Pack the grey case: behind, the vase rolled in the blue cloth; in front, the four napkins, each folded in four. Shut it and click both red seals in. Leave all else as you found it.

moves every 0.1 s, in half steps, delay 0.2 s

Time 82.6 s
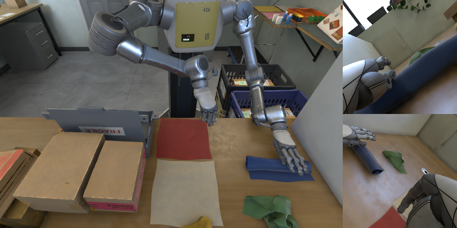C544 R538635383500600500533500406024t514523634i516578635m507547580r489543571e449549395 L616669347497582444504557582038t531395599i529345604m505335610r481344605e626644483

L500504480
L500502478
L500504478
L500504480
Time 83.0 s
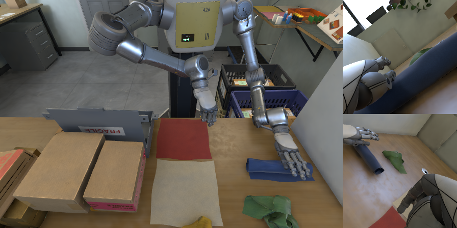C544 R538635383500600500533500406024t514523634i516578635m507547580r489543571e449549395 L616669343497582443504557582039t531395600i529345604m505335610r481344605e625642478

L500504480
L500504480
L500504480
L500504480
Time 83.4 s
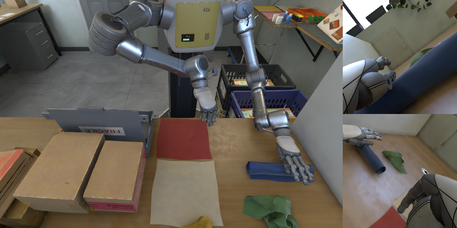C544 R538635383500600500533500406024t514523634i516578635m507547580r489543571e449549395 L615669338497582444504557582039t530396601i529345604m505335610r481344605e624641474

L500504480
L500504480
L500502480t499505505
L500502480t499504504
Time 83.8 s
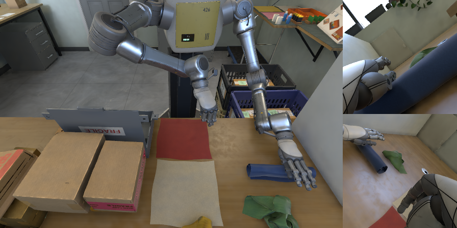C544 R538635383500600500533500406024t514523634i516578635m507547580r489543571e449549395 L615669334497583444504556583040t530396602i529345604m505335610r481344605e622639469

L500504480t499503503
L500504482t500502502
L502504490t500501501
Lt500499500
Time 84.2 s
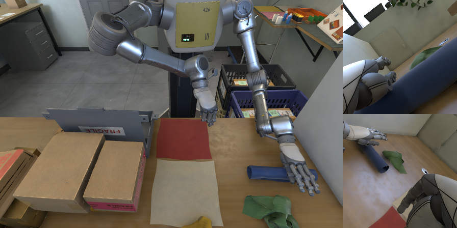C544 R538635383500600500533500406024t514523634i516578635m507547580r489543571e449549395 L615669329497583444504556583040t530397602i529345604m505335610r481344605e621638464

Lt500499499
Lt500499498
Lt500499498
hold
